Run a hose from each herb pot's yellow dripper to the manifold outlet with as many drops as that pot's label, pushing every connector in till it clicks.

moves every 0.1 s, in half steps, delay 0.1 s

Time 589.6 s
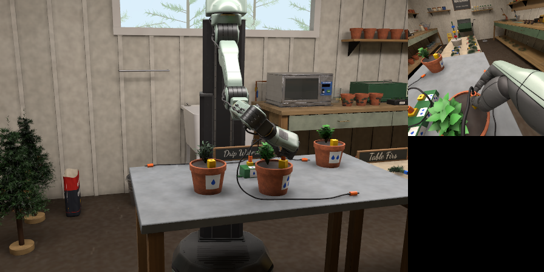C512 R578595601508576564599502485002t518541648i521571650m508554576r487552568e535547650

R489492487500516500500
R487486487500516500500
R487486489500516500500
R487490491500516498500
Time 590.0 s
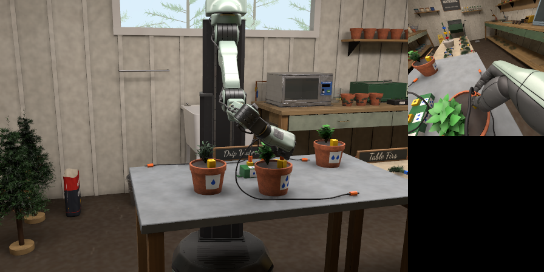C512 R576594598515576563596503474002t518541648i521571650m508554576r487552567e532550652

R486494493500514498500t507532487
R490494495500510500500
R494494498500506500500
R496494498
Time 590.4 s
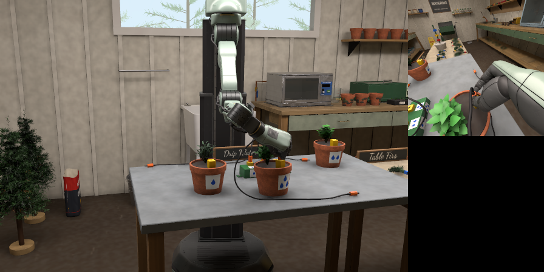C512 R574593597522576561593502464002t518541648i521571650m508554576r487552567e530552655

hold
hold
hold
R500498498
R502500494
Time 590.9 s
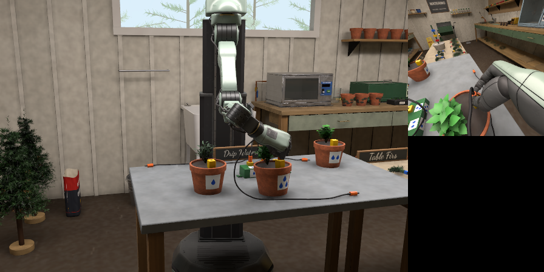C512 R574593596523576561593502463002t518541648i521571650m508554576r487552567e529553655

R505502492t508532487
R505504492
R502502494
R500506500t506524491i504478491
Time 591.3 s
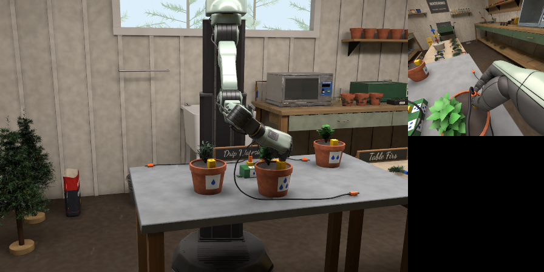C512 R575595595523576561593502463002t518541648i521571650m508554576r487552567e530551654

Rt502508498i501492498
Rt500499500i500499500
Ri500500499
Rt500499500i500500499
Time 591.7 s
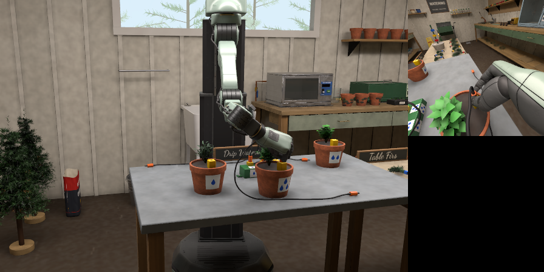C512 R575595594523576561593502463003t518541648i521573650m508554576r487552567e530550653

Rt500499500
Rt500496500i500501500
Rt501494500i500503500m500499503r500498503
Ri499504500m500498505r500497507
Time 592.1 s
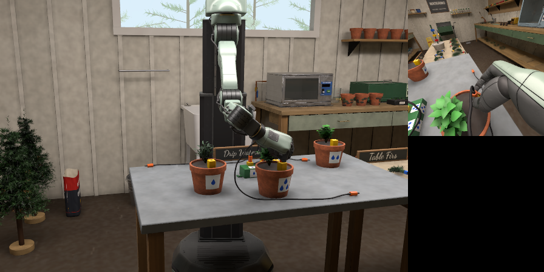C512 R575595595523576561593502463008t518538648i521576650m508554576r487552568e530551653

Rm500499509r500497508
Rr500498507
Rt501500500i500499500m500501505r500499505
Ri500498500m500500503
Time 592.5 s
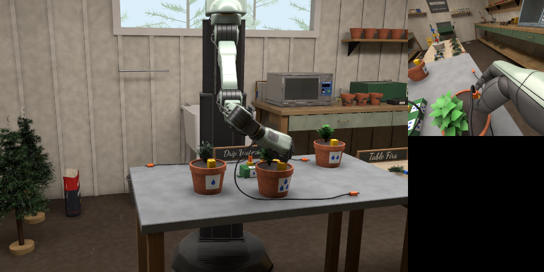C512 R575596595523576561593502463012t519534648i520580650m508552585r487548577e530551653

Rm500500503r500500502
hold
R500500498t500498500i500501500m500500502
R498498494
R497494486
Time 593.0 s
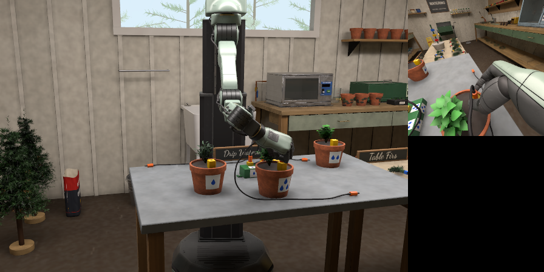C512 R575596595523576561593502463013t519533648i520579650m508552589r487548579e530551653

R494488475500504500500
R493480465500508500500
R493472459500516500500
R497466458498522502500
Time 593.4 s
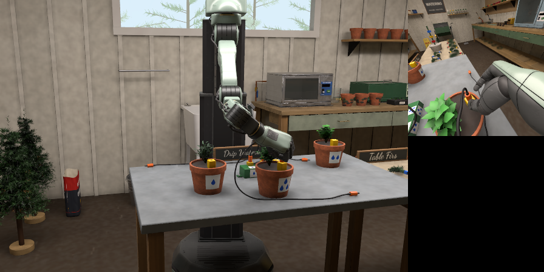C512 R574592588525576560591502459014t519532648i520579650m508552589r487548579e529546649

R500472468498520502500
R501482480500514500500
R501492490
R500496494
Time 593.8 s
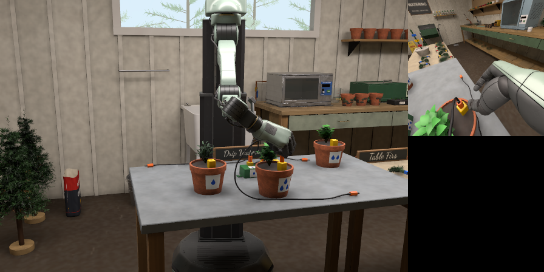C512 R574587582532576556585503447014t519532648i520579650m508552589r487548579e528545648

hold
hold
hold
R500496500
R500482500e500486504
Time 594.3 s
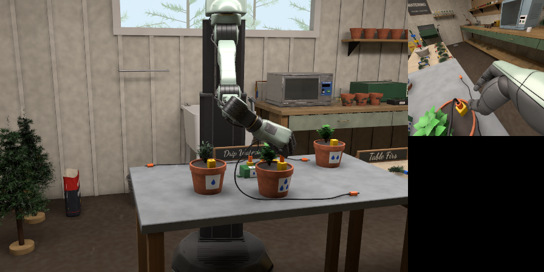C512 R574587582532576556585502447014t519532648i520579650m508552589r487548579e528545648

R500466500e500470504
R500452500e500462502
R500456502e500464502
R500462502e500464502
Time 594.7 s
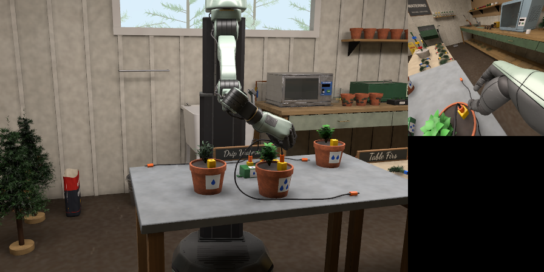C512 R574579581533576556585502447014t519532648i520579650m508552589r487548579e528540648

R500466500e500464502
R500466498e500464502
R500476500e500466502
Re500478502
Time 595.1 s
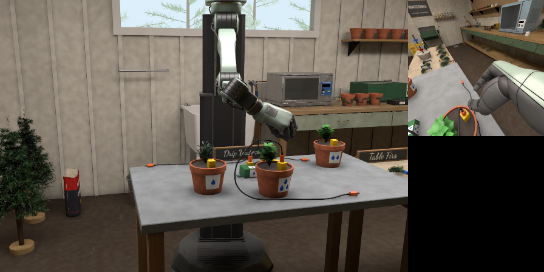C512 R574571581533576556585502447014t519532648i520579650m508552589r487548579e528532648

hold
hold
hold
hold
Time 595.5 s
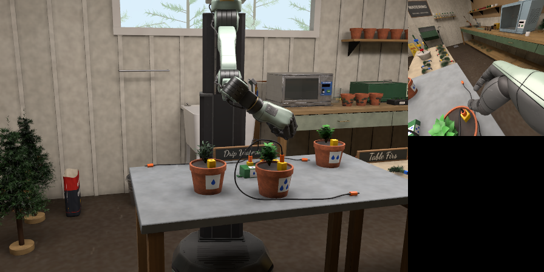C512 R574571582532576556585502447014t519532648i520579650m508552589r487548579e528529648

R512496499500502500500
R530496498
R556498500498506500500
R578500500498512502500
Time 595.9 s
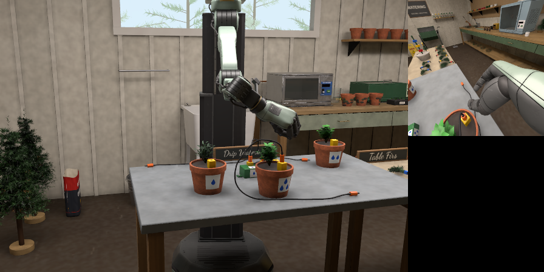C512 R578570581533576555584502446014t519532648i520579650m508552589r487548579e529529648

R592508503498522502500
R600514505498528502500
R599524511498532504500
R595534515496534504500
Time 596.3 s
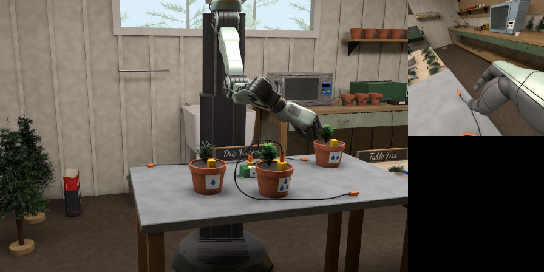C512 R599573582540578548574503433014t519532648i520579650m508552589r487548579e537536655

R591546519496536502500
R587556521496536502500
R579566522496536504500
R570576523496536504500
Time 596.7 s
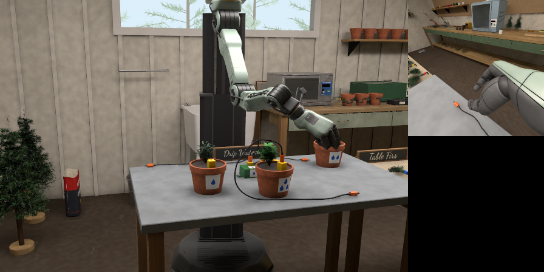C512 R619583585549580535554503416014t519532648i520579650m508552589r487548579e545545668

R558584524496536502500
R548592526496536502500
R536596525496534504500
R526596524496528504500
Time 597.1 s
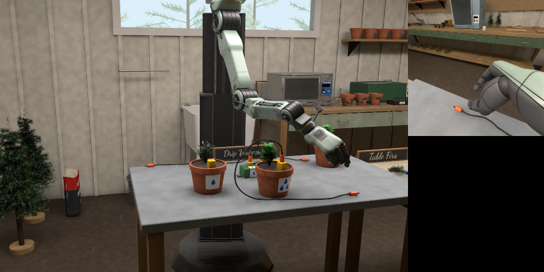C512 R632602590554582520530503405014t519532648i520579650m508552589r487548579e549552682

R515586519496522502500
R507572515498514502500
R501546508498508502500
R500524504
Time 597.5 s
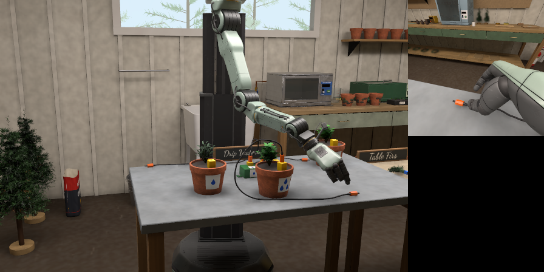C512 R635619593555583511517501402014t519532648i520579650m508552589r487548579e551554687

R498510502
hold
hold
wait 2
R510508503
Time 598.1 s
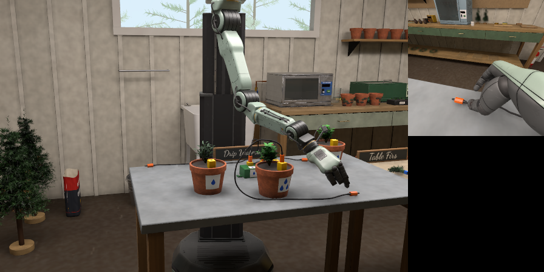C512 R635621593555583510516501401014t519532648i520579650m508552589r487548579e551554688

R523518508
R535528513
R543534515500502500500
R535538513
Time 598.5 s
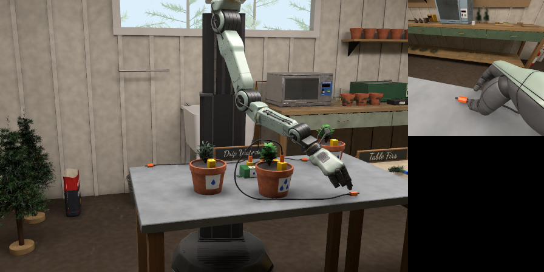C512 R640624595555583510516501401014t519532648i520579650m508552589r487548579e554553687

R523534508
R510526505
R506514502
hold
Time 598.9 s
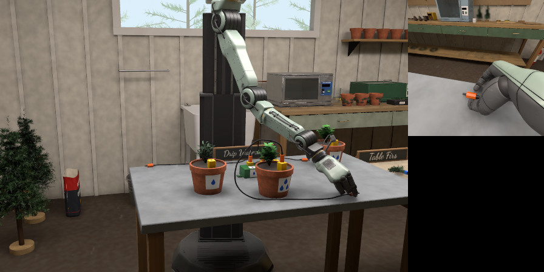C512 R645632597555583509515501401014t519532648i520579650m508552589r487548579e559550683

hold
R500504500
hold
hold
R502502502t499501501i500499500
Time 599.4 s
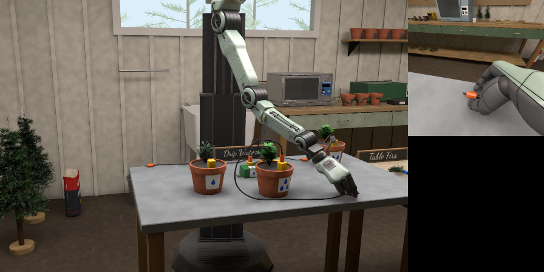C512 R645632597555583509515501401014t520533648i521579650m508552589r487548579e560550683

Rt499504500i500495500
hold
Rt499505500i500495500
Ri501495500
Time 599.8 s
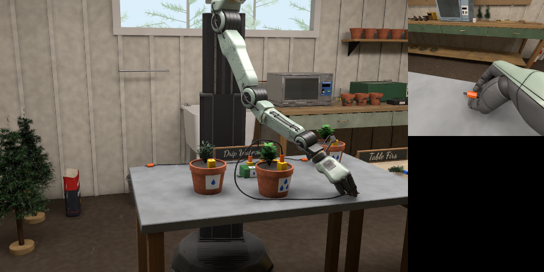C512 R646632597555583509515501401009t520535649i521575650m508552589r487548579e560550683

Rt499504500i500495500
R500502500t499506500i500495500
Ri500499500
Rt500507498i501494498
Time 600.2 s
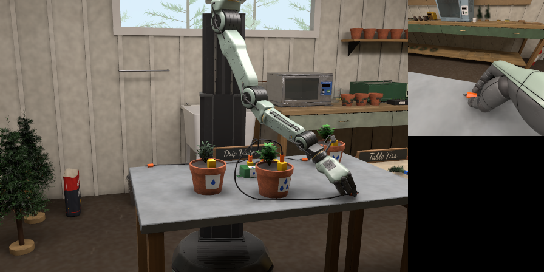C512 R646632597555583509515501401005t520538650i521571651m508552589r487548579e560550683

R500502500t501516494i503484494m500500497r500501497
R500500498t502525490i505475489m500500496r500500496
R500498498i504476490
Rt500516495i501484494m500500496r500500497
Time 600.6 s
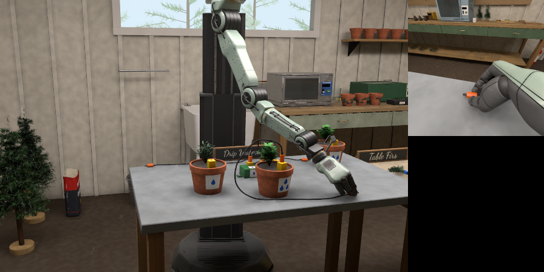C512 R646632597555583509515501401001t521540648i525570650m508552586r487548576e560550683

Rt501510497i499488496m500500496r500500497
Rm500500496r500500497
Ri502488496m500500496r500501497
Rm500500496r500501497
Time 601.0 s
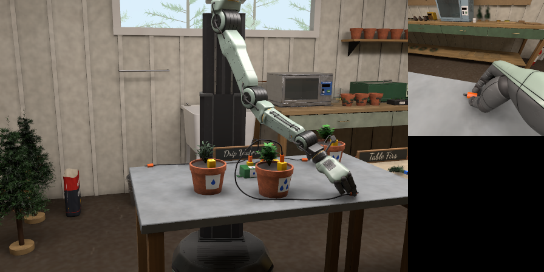C512 R646632597555583509515501401002t520539648i521570650m508553581r487548573e559550683

R500498500
R500494500i502489496m500501497r500501497
R500492502
R500488502
